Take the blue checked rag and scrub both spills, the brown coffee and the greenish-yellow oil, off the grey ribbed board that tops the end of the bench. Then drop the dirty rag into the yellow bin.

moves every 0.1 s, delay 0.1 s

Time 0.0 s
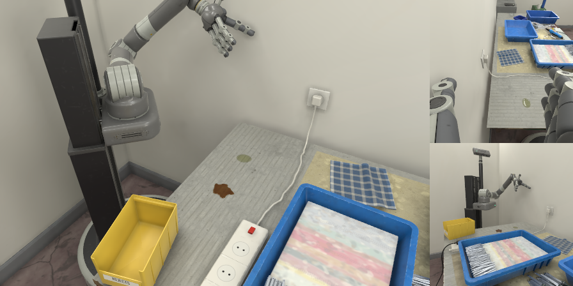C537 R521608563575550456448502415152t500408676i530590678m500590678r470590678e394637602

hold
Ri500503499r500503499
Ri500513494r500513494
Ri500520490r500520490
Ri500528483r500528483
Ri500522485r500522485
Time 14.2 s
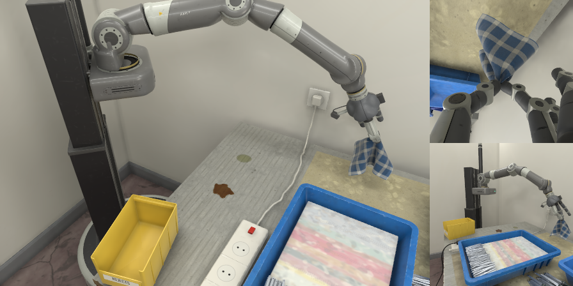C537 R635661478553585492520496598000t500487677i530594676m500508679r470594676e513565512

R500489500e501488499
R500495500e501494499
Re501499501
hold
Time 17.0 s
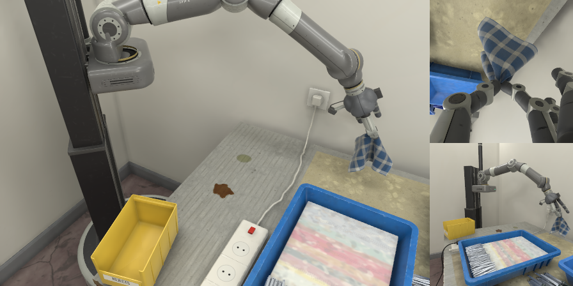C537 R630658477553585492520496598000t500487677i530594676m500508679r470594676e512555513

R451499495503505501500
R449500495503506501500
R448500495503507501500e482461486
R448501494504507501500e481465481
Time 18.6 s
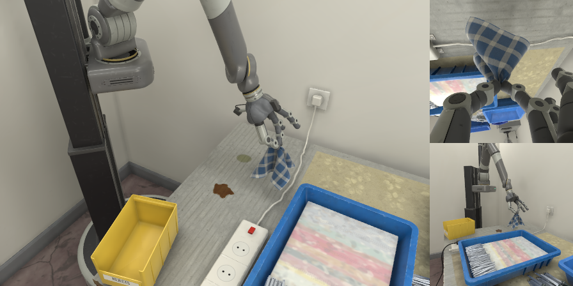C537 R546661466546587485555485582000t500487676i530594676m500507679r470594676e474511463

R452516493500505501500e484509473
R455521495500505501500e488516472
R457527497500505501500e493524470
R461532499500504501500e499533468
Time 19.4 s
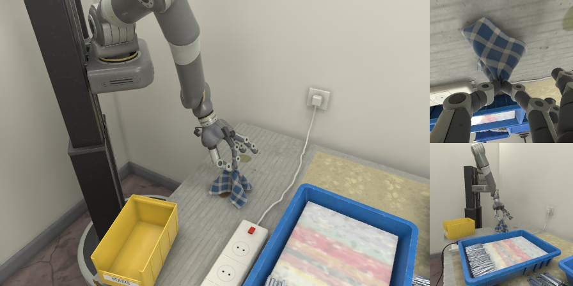C537 R510686464543588480564485575000t500487676i530594676m500507679r470594676e468533437

R486539504
R490532504e504539490
R494525503
R496516502
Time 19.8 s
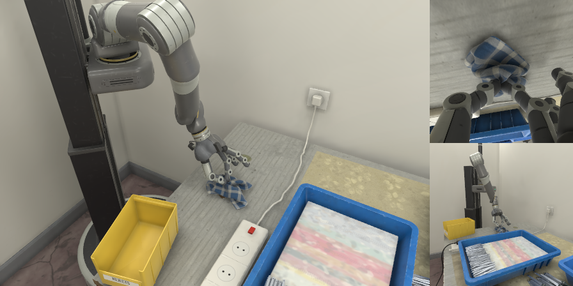C537 R505702466542588480565486574000t500487676i530594676m500507679r470594676e471554429

R499509501
hold
R499502500
hold
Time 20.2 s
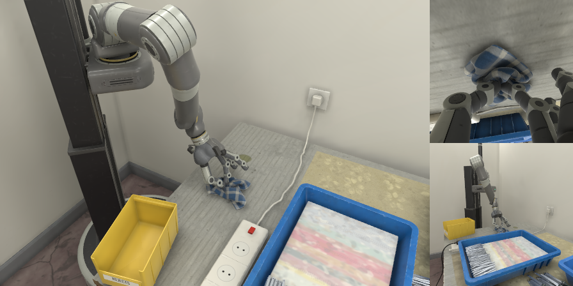C537 R504705466543588480565486575000t500487676i530594676m500507679r470594676e471559429

hold
R501502502
R505503506
R506503513
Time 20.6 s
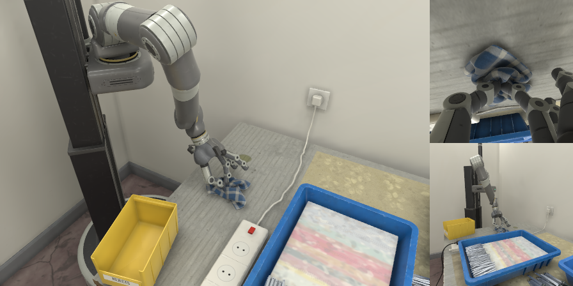C537 R505705466543588480565486575000t500487676i530594676m500507679r470594676e472559429

R498503524
R487503525
R476503502
R474503476
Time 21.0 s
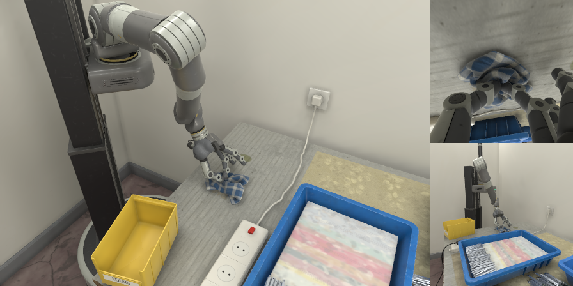C537 R501706473543588480565486575000t500488676i530594676m500508679r470594676e475564430

R485503460
R502504461
R523504479
R535503502
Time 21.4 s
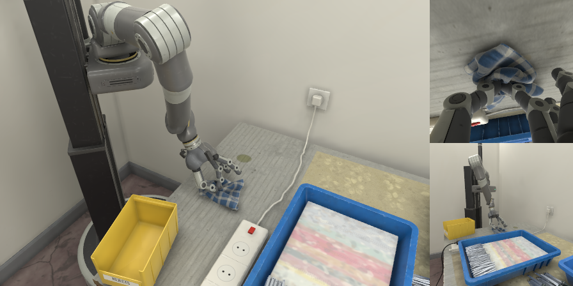C537 R501706460543588480565485575000t500487676i530594676m500508679r470594676e470557429

R533503525
R519503538
R497503539
R479503528
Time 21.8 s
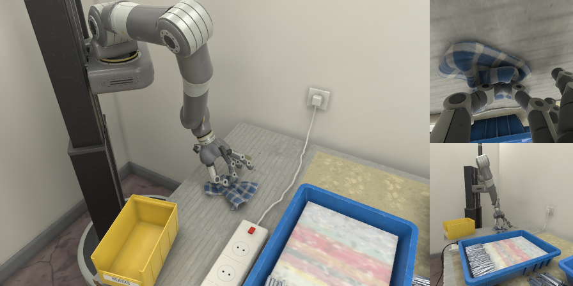C537 R509706470543588480565486575000t500487676i530594676m500508679r470594676e480558436

R468504503
R467504478
R478504461
R495504459
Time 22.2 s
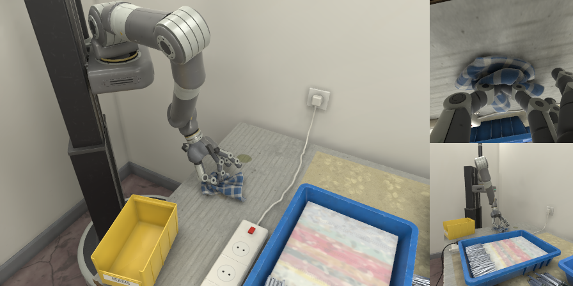C537 R497707469543588480565485575000t500488676i530594676m500508679r470594676e479561434

R518504473
R534503493500498500500
R537503518500495500500
R532503536500492501500
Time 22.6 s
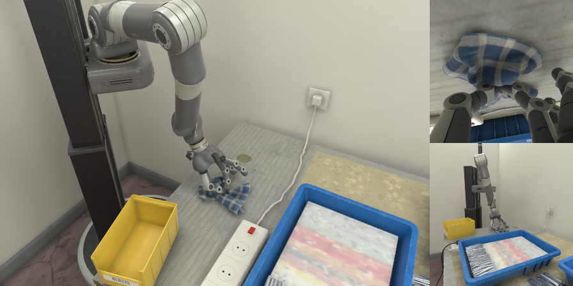C537 R506707461544588481563485576000t500488676i530594676m500508679r470594676e477556434

R528503546500489501500
R527503549501486500500
R527503549501485500500
R527503549501485500500
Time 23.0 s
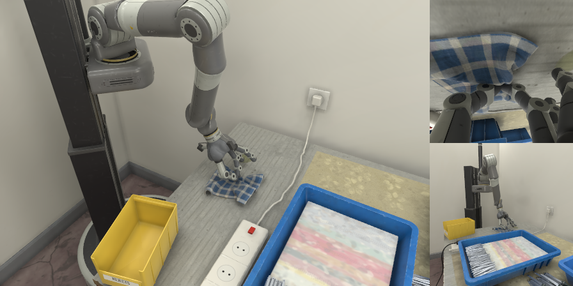C537 R518707480546588489549485586000t500488676i530594676m500508679r470594676e491556447

R527503550501485500500
R525503550500486500500
R520503551500489500500
R509503550501492500500
